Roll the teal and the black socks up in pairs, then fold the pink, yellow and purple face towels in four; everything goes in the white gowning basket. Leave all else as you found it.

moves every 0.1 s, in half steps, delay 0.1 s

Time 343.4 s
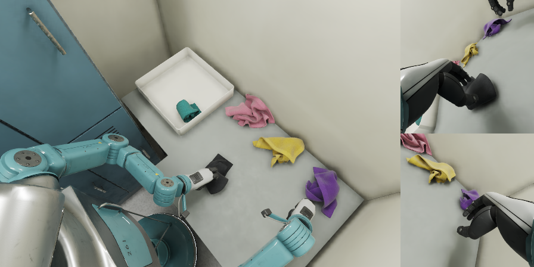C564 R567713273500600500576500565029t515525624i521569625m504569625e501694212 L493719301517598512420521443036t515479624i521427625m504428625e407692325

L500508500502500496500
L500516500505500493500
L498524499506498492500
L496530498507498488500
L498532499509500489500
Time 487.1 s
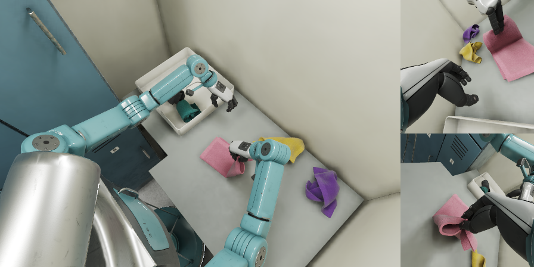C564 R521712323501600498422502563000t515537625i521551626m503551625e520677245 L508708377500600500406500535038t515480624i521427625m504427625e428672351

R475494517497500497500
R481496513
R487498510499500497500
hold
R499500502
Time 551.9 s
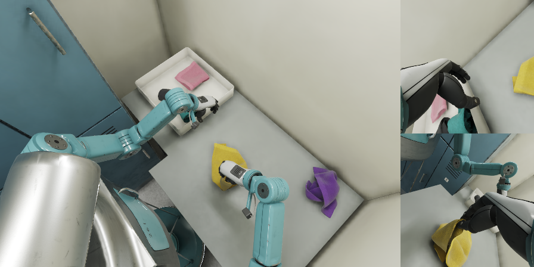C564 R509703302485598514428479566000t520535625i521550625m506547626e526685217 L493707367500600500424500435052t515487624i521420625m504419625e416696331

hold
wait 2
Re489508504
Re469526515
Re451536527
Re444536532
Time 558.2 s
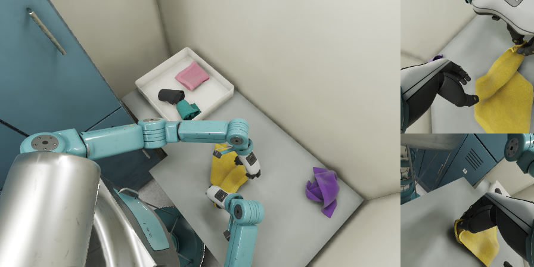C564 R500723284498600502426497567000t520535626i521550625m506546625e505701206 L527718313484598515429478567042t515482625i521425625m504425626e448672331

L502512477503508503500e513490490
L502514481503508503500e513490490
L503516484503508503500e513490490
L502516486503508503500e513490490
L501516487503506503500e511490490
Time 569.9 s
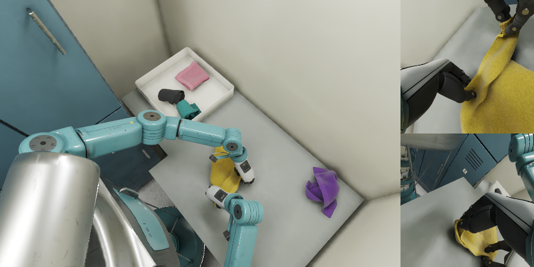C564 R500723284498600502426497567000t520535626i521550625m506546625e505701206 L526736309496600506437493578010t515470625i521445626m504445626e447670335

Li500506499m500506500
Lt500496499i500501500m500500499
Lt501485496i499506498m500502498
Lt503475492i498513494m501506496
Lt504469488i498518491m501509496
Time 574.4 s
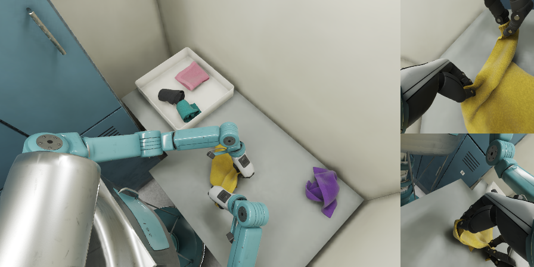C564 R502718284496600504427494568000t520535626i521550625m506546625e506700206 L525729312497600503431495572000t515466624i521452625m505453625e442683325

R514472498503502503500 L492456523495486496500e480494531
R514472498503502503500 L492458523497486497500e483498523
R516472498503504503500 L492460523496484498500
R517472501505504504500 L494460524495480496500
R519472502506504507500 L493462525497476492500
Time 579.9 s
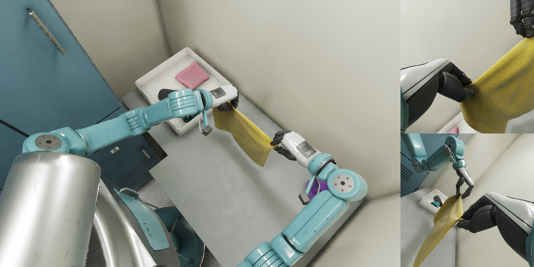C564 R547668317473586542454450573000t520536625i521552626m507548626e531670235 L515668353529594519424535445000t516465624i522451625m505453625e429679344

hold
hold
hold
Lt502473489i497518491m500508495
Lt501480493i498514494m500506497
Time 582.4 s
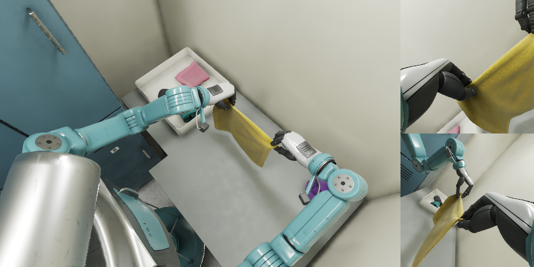C564 R547668317473586542454450573000t520536625i521552626m507548626e531670235 L513668356529594519424535445000t519466625i522449626m504453625e427679346

hold
hold
hold
hold
hold
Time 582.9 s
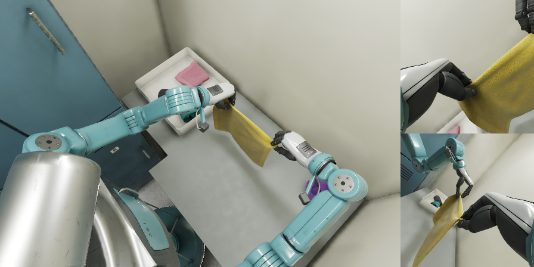C564 R547668317473586542454450573000t520536625i521552626m507548626e531670235 L513668356529594519424535445000t519467625i522450626m504453625e427679346

hold
hold
hold
hold
L494502508
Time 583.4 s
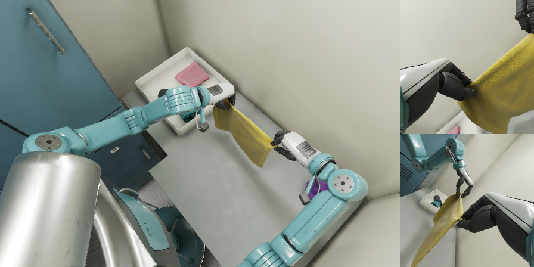C564 R547668317473586542454450573000t520536625i521552626m507548626e531670235 L513668356529594519424535445000t519467625i522450626m504453625e427679346

L492502509
L491500511t496494498
L490500513
L490502513
L491502511
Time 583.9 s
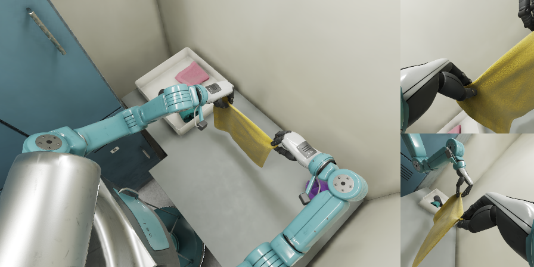C564 R547668317473586542454450573000t520536625i521552626m507548626e531670235 L512668357529594519424535445000t519467625i522450625m504453625e426679346

L492502509
L492502509
L491502511
L491502511
L493502510
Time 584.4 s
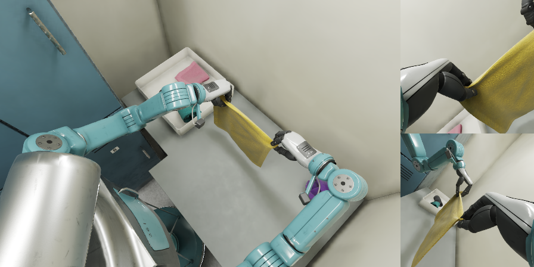C564 R547668317473586542454450573000t520536625i521552626m507548626e531670235 L510668359529594519424535445000t519467625i522450626m504453625e424680347

Lt496494499
hold
hold
hold
hold
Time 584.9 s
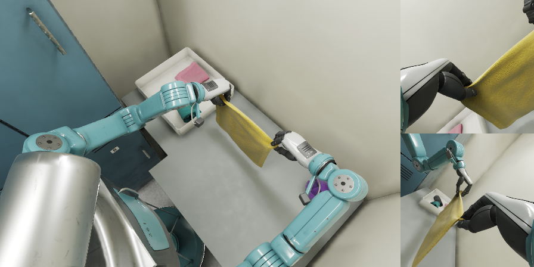C564 R547668317473587542454450573000t520536625i521552626m507547626e531670235 L510668360529594519424535445000t518467626i522451625m504453626e423680347

hold
hold
hold
hold
hold
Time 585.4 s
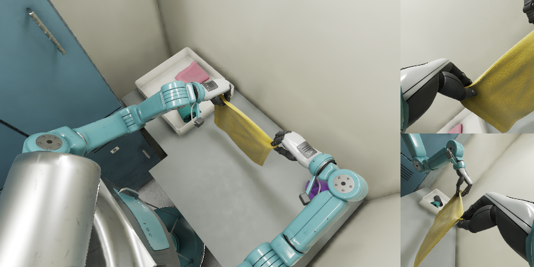C564 R547668317473587542454450573000t520536625i521552626m507547626e531670235 L510668360529594519424535445000t518467626i522451625m504453626e423680347

hold
hold
hold
hold
hold
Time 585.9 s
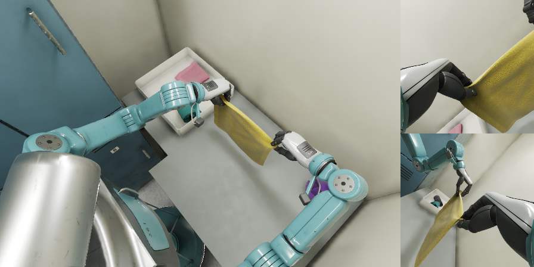C564 R547668317473587542454450573000t520536625i521552626m507547626e531670235 L510668360529594519424535445000t518467626i522451625m504453626e423680347

hold
hold
hold
hold
hold
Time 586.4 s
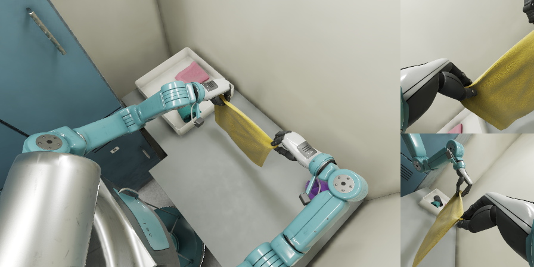C564 R547668317473587542454450573000t520536625i521552626m507547626e531670235 L510668360529594519424535445000t518467626i522451625m504453626e423680347

hold
hold
hold
R506506501 L505506504501500503500t497492498i499506498m500502499
R511510505497502497500 L510510507500500504500t498483494i498511495m500505497
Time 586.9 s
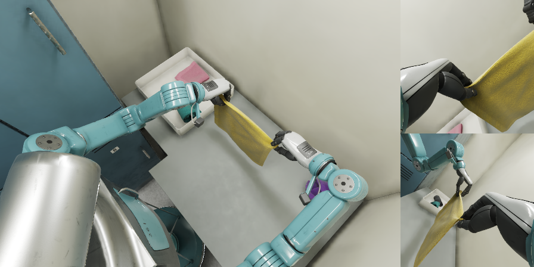C564 R547668317473587542454450573000t520536625i521552626m507547626e531670235 L510668360529594519424535445000t518467626i522451625m504453626e423680347

R514516508495504496500 L518516510499500508500t500473489i497517492m501508495
R514522513493504495500 L522520510496500509500t501468486i497521490m501510495
R512526512492504494500 L523524508495502511500
R510526511490504493500 L518528504495502511500m499510494
R504528506492504494500 L511530500495500511500
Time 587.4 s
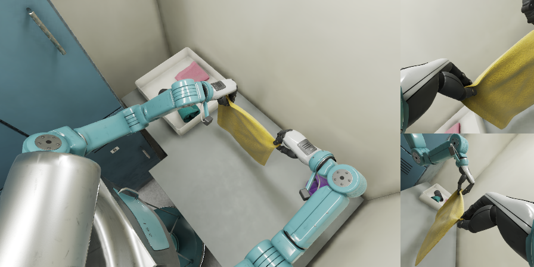C564 R550673320477589539455455577000t520536625i521552626m507547626e532669236 L514673361522596516422528444000t518466625i521452625m504454625e427678347

R496530498492504494500 L502530496493500510500
R489530491492504494500 L493530490493502510500
R484528486492504494500 L484530486493502510500t500468486
R479530482493504497500 L480530485494500508500
R479528482493502497500 L481528483494500508500
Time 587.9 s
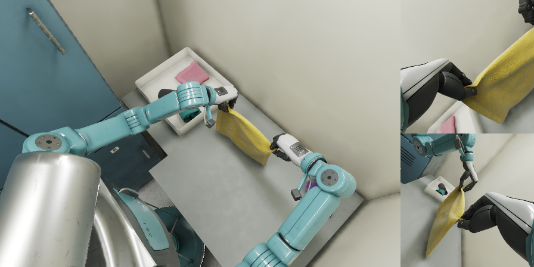C564 R548681318483593533456463582000t520536625i521551626m506547626e530672234 L513681359513599511420517443000t519466625i521452625m507453625e427679345

R481528483493502497500 L481526483494500508500
R480526485493502497500 L480528485494500508500
R480528485493502497500 L482528486494500508500
R481526483493502495500 L483526484494500508500
R481526483493502497500 L483526484493500510500
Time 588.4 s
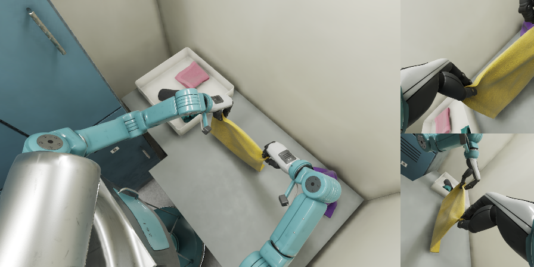C564 R543688314487595527457470585000t520536625i521551626m506547626e528679229 L508689355506600506419508442000t519466625i521452625m507453625e425683344

R481526483493502497500 L482526486493500510500
R480526485493502497500 L480526485494500508500
R480524485493500497500 L480524485494500508500
R481524483493500497500 L480524485494500508500
R481524483493502497500 L481526483494500508500
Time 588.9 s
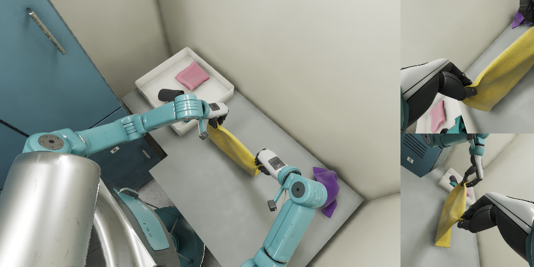C564 R538695309490597521457477587000t520536625i521551626m506547626e525684224 L502695350498600500419499442000t519466625i521452625m507453625e422685342

R481526483493502497500 L481526483494500508500
R481526483495502498500 L480524485494500508500e487506501
R479526482495502498500 L480524485494500508500
R479524482495502498500e482518486 L480524485495500507500
R481524483495502498500 L481524483495500507500
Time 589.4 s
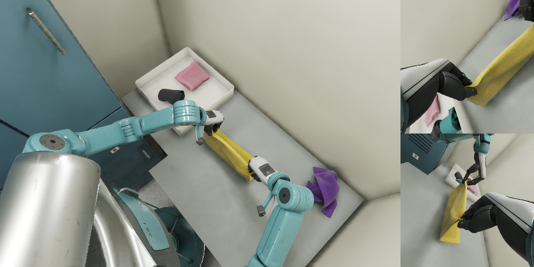C564 R532702305493598516458483589000t519536625i521551626m506547626e522688219 L497702345491599495419490442000t519466625i521452625m507454625e419688341

R481524483495502498500 L479524482495500507500
R479524482495502498500 L479524484495500507500
R479524482495502498500 L479524484495500507500
R481522483495502498500 L482522486495500507500
R485518485 L484518486497500507500
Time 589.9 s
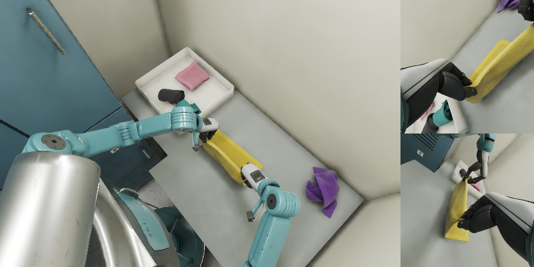C564 R527708300495599512460487591000t519536625i521551626m506547626e518692215 L492708341485598490420483442000t519466625i521452625m507454625e416691339

R490514489496500498500 L489514491498500505500
R492510492496500498500 L492510494
hold
R501502498
hold
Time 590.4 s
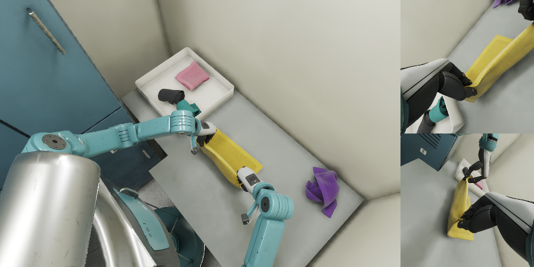C564 R524711298496599509460490591000t519536625i521551626m506547626e516694212 L489711339483598489421479443000t519466625i521452625m507454625e414692337

hold
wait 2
R505500502 L501502503499500502500
R508502506502498501500 L505504504
R512504512504496502500 L509506508497498501500
R517504516504496502500 L512506512497498501500
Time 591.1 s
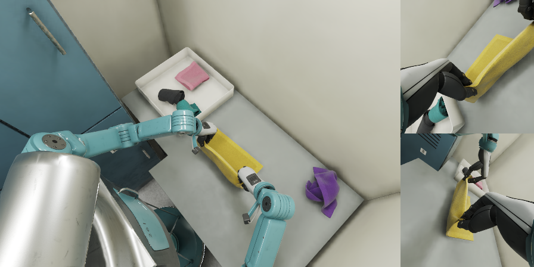C564 R525711299496599510459489591000t519536625i521551626m506547626e516694213 L490712339482598488421478443000t519466625i521452625m507454625e414692337

R520506520504496502500 L516508514497496501500
R521508522505494502500 L518510514497496501500
R521510522505494502500 L518512514497496503500
R522510520505494502500 L518512514
R522512520505494502500 L518512514498498504500
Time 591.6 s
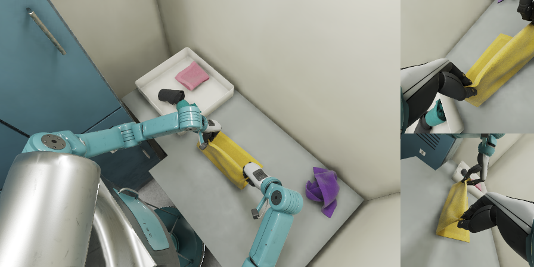C564 R530714304493599514455484588000t520536625i521551626m506547626e518692217 L494715342480597484423475441000t519466625i521452625m507454625e418691337

R522512520505494502500 L517512516498496504500
R521514522504496502500 L515514515
R522514520504496502500 L515514515497498501500
R520516520505494502500 L515514515497498503500
R518516519505494502500 L515514515497496503500
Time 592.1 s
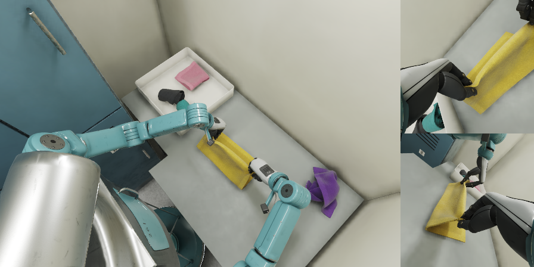C564 R536717310490598518451479585000t520536625i521551626m506547626e520689223 L498718346478596482426471440000t519466625i521452625m507454625e421689337

R518518519504496502500 L514516513498496504500
R518518519505496502500 L514518513498496504500e511488509
R519520517505496502500 L512518512497496503500e509486515
R520522515505496502500 L511520514497496503500e509486510
R517522516505496502500 L512520512497496501500m498509495e512490503
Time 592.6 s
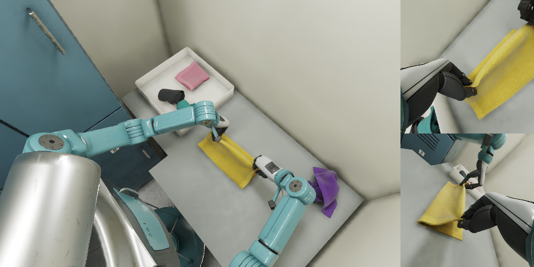C564 R541722315486597522448474582000t520536625i521551626m506547626e521686229 L502723349475594478429467438000t519466625i521452625m507454625e425687339

R516522514505496502500 L512520512499496502500
R516524514505496502500 L510522511498496504500
R516524514505496502500 L510522511497496503500
R513524510505496504500 L509522508497498503500
R510522507503496503500 L508520508497498503500
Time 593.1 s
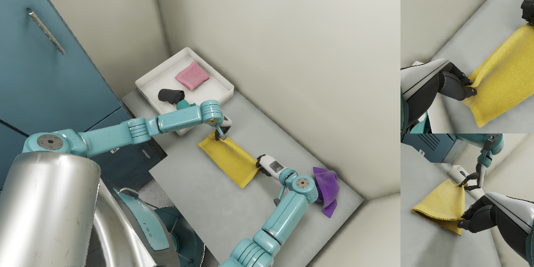C564 R545729319482595526446468578000t520536625i521551626m506547626e523679237 L505728352474593475432464436000t518466625i521452625m503457623e429684338

R507518503504498502500 L507516505
R503512503502498501500 L505510502
R502506501
hold
hold
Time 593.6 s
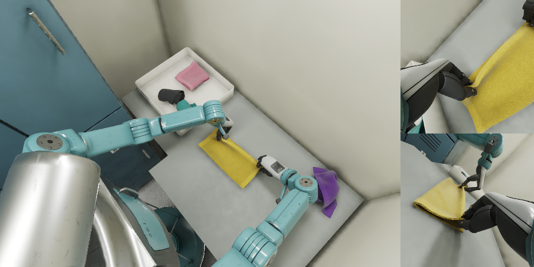C564 R546732319480594527445466576000t520536625i521551626m506547626e524672244 L506731353473593474433462436000t518466625i521452625m503457623e431683338

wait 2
R503500499t499528488i498483492m499493495 L501500503t500472488i498516492m501502498
R503500497497500497500t497510495i500502499m498507499 L503500503t498489495i500498500m500491501
R503498497t496489499i500517501m499520501 L505500504t497509499i500482501m499476502
R502500495497500497500t495480499i500521500m498527501 L503500503503498499500t497517500i500478501m500472502
R502500495496500498500t497477500i499517499m498522500 Lt498519501i500480500m501479501
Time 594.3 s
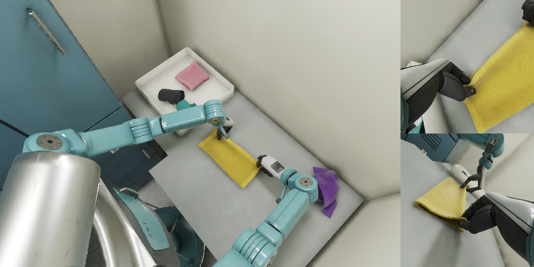C564 R547732319481595526444468577003t518538624i521557626m506554625e524673243 L506731354473593474433462436002t517464623i521446626m503447624e431683338

R502500495495500498500t499488500i500512499m499512499 L502500501t499510500i500488499m501489500
R503498497i500506499 L503500503t500503500i500495499m501496500
R503500497497500497500 L505500504501500498500
R504498495495500496500
Rt500501500 L502500501
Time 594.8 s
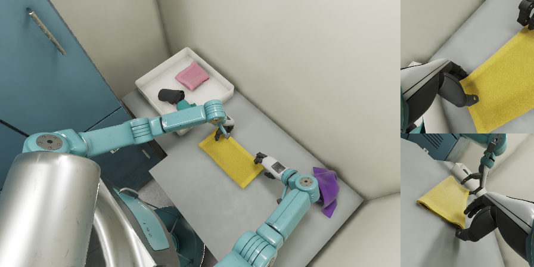C564 R547732318484596523444472578045t515517624i521577625m504576625e524674242 L507731355474593475433464435040t515481624i521426625m504426625e432683338

R502498496496500498500 L503500503501500498500
R502500496496500498500 L505498504
R504500495497500497500 L503500503503500499500
R504500495497500497500 L504500502
R502500495495500498500 L504500502
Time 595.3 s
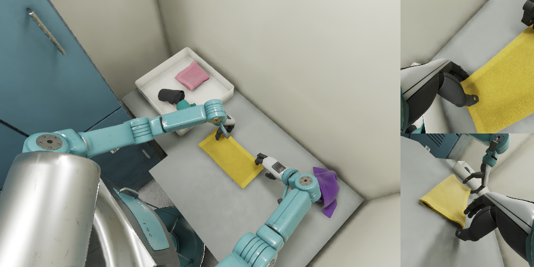C564 R548731317486597520443476579044t515517624i521577625m504576625e524675241 L508731355475594476433465435040t515481625i521426625m504426625e432683338

R502500495495500498500 L503498503501500498500
R505498493495500496500 L505496504504500495500
R506496492493500495500 L504494506504500495500
R506494492490500493500 L506492507504500495500
R506492492490500493500 L508490508507500494500
